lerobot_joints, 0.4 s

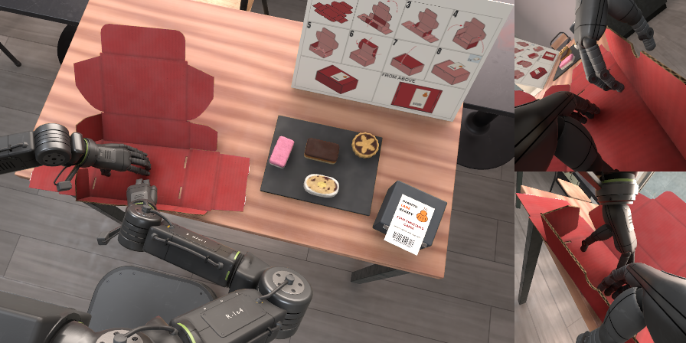R joints 33 42 -79 126 13 -66 61, 343 -41 835, -8 8 -99, 89 45 -4, 61, tips 13 4 105, 18 76 105, 3 79 105, -10 81 103, -22 70 93. L joints 39 36 -72 100 59 -46 -17, 421 27 813, 1 -2 -100, -28 96 -2, 81, tips 13 7 103, 18 -89 104, 4 -91 105, -11 -90 102, -24 -88 86. Torso joints 781. Base. Camera 194 -362 1812, 29 8 -95, 23 -97 -1
{"right_j1.pos": 32.5, "right_j2.pos": 41.8, "right_j3.pos": -79.4, "right_j4.pos": 125.8, "right_j5.pos": 13.0, "right_j6.pos": -65.8, "right_j7.pos": 60.7, "right_grip.pos": 76, "right_thumb_x.pos": 12.5, "right_thumb_y.pos": 3.8, "right_thumb_z.pos": 104.6, "right_index_x.pos": 17.5, "right_index_y.pos": 76.3, "right_index_z.pos": 105.2, "right_middle_x.pos": 3.4, "right_middle_y.pos": 78.6, "right_middle_z.pos": 105.0, "right_ring_x.pos": -10.1, "right_ring_y.pos": 80.6, "right_ring_z.pos": 102.5, "right_little_x.pos": -22.5, "right_little_y.pos": 70.2, "right_little_z.pos": 93.0, "left_j1.pos": 39.4, "left_j2.pos": 35.6, "left_j3.pos": -72.4, "left_j4.pos": 100.5, "left_j5.pos": 58.6, "left_j6.pos": -46.2, "left_j7.pos": -17.3, "left_grip.pos": 100, "left_thumb_x.pos": 13.0, "left_thumb_y.pos": 6.6, "left_thumb_z.pos": 102.7, "left_index_x.pos": 17.8, "left_index_y.pos": -89.3, "left_index_z.pos": 104.1, "left_middle_x.pos": 3.6, "left_middle_y.pos": -90.7, "left_middle_z.pos": 104.8, "left_ring_x.pos": -10.6, "left_ring_y.pos": -90.1, "left_ring_z.pos": 102.1, "left_little_x.pos": -23.6, "left_little_y.pos": -87.9, "left_little_z.pos": 85.7, "t1.pos": 781.4, "forward.pos": 0.0, "left.pos": 0.0, "turn_left.pos": 0.0}

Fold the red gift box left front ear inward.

{"right_j1.pos": 16.5, "right_j2.pos": 45.5, "right_j3.pos": -76.1, "right_j4.pos": 126.8, "right_j5.pos": -24.1, "right_j6.pos": -56.1, "right_j7.pos": 79.1, "right_grip.pos": 60, "right_thumb_x.pos": 12.5, "right_thumb_y.pos": 9.6, "right_thumb_z.pos": 104.6, "right_index_x.pos": 17.5, "right_index_y.pos": 68.6, "right_index_z.pos": 105.2, "right_middle_x.pos": 3.4, "right_middle_y.pos": 70.9, "right_middle_z.pos": 105.0, "right_ring_x.pos": -10.0, "right_ring_y.pos": 74.2, "right_ring_z.pos": 102.5, "right_little_x.pos": -22.9, "right_little_y.pos": 67.2, "right_little_z.pos": 91.5, "left_j1.pos": 39.3, "left_j2.pos": 34.9, "left_j3.pos": -72.9, "left_j4.pos": 98.9, "left_j5.pos": 58.5, "left_j6.pos": -46.5, "left_j7.pos": -17.7, "left_grip.pos": 100, "left_thumb_x.pos": 11.8, "left_thumb_y.pos": 6.1, "left_thumb_z.pos": 102.8, "left_index_x.pos": 17.7, "left_index_y.pos": -89.1, "left_index_z.pos": 104.2, "left_middle_x.pos": 2.5, "left_middle_y.pos": -90.7, "left_middle_z.pos": 106.8, "left_ring_x.pos": -10.5, "left_ring_y.pos": -90.1, "left_ring_z.pos": 102.1, "left_little_x.pos": -23.6, "left_little_y.pos": -87.9, "left_little_z.pos": 85.7, "t1.pos": 780.9, "forward.pos": 0.0, "left.pos": 0.1, "turn_left.pos": 0.0}
